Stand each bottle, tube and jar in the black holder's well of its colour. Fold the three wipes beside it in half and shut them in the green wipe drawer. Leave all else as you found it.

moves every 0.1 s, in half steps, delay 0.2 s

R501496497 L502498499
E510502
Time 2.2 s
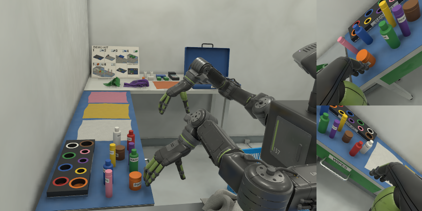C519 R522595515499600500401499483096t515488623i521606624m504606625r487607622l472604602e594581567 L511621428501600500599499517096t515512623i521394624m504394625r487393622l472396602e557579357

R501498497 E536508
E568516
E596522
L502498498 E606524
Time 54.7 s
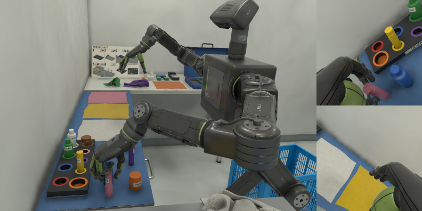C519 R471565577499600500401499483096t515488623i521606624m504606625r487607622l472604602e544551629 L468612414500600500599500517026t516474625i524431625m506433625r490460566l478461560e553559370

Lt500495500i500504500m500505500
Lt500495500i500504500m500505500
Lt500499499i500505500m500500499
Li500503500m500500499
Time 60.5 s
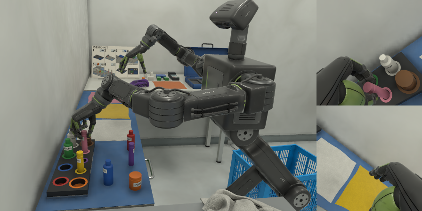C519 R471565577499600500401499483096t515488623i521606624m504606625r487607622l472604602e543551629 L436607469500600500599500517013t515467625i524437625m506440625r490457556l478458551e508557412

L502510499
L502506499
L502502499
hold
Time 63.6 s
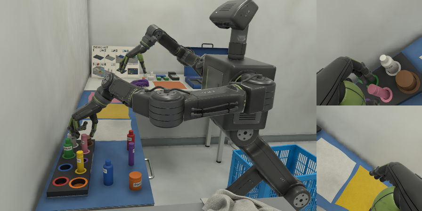C519 R471565577499600500401499483096t515488623i521606624m504606625r487607622l472604602e543551629 L436605469500600500599500517034t515478624i524429625m506428625r490460566l479461559e508556412

L502494499
hold
hold
L516486477t500510500i500490500m500490500
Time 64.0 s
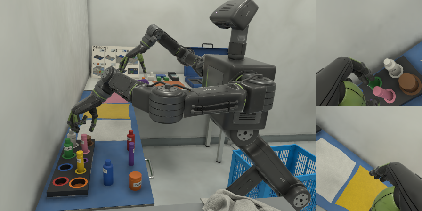C519 R471565577499600500401499483096t515488623i521606624m504606625r487607622l472604602e543551629 L436600470500600500599500517034t515478624i524429625m506428625r490460566l479461559e508553412

L534476457
L544478439
L550488432
L553494429
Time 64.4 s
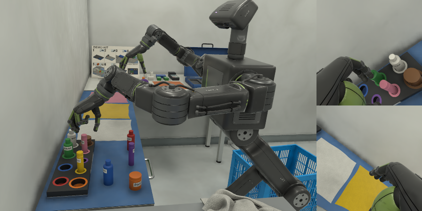C519 R471565577500600500401499483096t515488623i521606624m504606625r487607622l472604602e543551629 L440597464500600500599500517051t515486624i524420625m506420625r490460566l479461559e511552407

L553496429
L553498429
L553500429
L553500431
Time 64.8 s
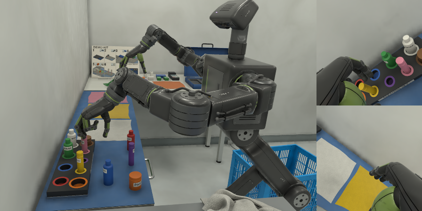C519 R471565577499600500401499483096t515488623i521606624m504606625r487607622l472604602e543551629 L451596449499600500599501517054t515488624i524419625m506419625r490460566l479461559e521552392

L550504434
L540520446
L531538460
L518550478
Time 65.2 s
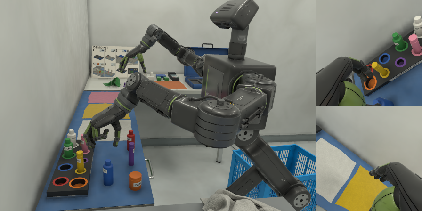C519 R471565577499600500401499483096t515488623i521606624m504606625r487607622l472604602e544551629 L462597435500600500599500517054t515488624i524419625m506419625r490460566l479461559e534553379

L506552491
L502548499
L500540500
L500530500
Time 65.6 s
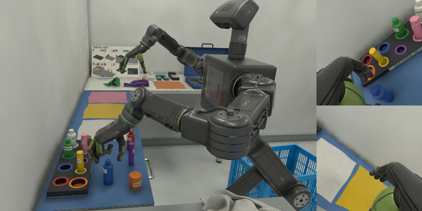C519 R471565577499600500401499483096t515488623i521606624m504606625r487607622l472604602e543551629 L465608431500600500599500517054t515488624i524419625m506419625r490460566l479461559e540557376

L502524499
L502512499
hold
hold
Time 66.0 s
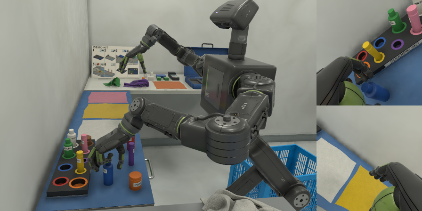C519 R471565577499600500401499483096t515488623i521606624m504606625r487607622l472604602e543551629 L465615431500600500599500517054t515488624i524419625m506419625r490460566l479461559e540560376

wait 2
Lt500494500i500505500m500505500
hold
Li500505500m500505500
Lt500496500i500505500m500505500
Lt500496500i500505500m500505500
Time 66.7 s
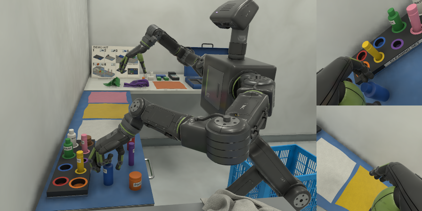C519 R471565577499600500401499483096t515488623i521606624m504606625r487607622l472604602e543551629 L465615431500600500599500517045t515483624i524423625m506423625r490460566l479461559e540560376

Lt500496500i500505500m500505500
Lt500496500i500505500m500505500
Lt500496500i500505500m500505500
Lt500496500i500505500m500505500
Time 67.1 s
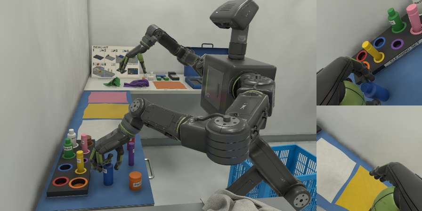C519 R471565577499600500401499483096t515488623i521606624m504606625r487607622l472604602e543551629 L465615431500600500599500517034t515479624i524429625m506429625r490460566l479461559e540560376

Lt500496500i500505500m500505500
Lt500501500i500501500m500505500
Lt500496499i499501499m500501499
Lt501490498i499503499m500502499r500500498l500499498
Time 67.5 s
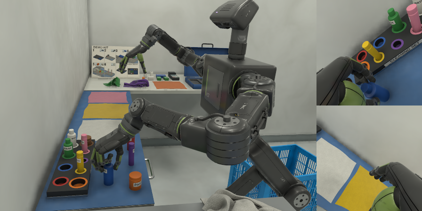C519 R471565577499600500401499483096t515488623i521606624m504606625r487607622l472604602e543551629 L465615431500600500599500517027t515476625i524434626m506434626r490460566l479461559e540560376

Lt501488497i499504499m500502498r500500497l501500497
Lt500492498l501500497
Lt500492499i499505499m500504499r500500497l501500497
Lr500500497
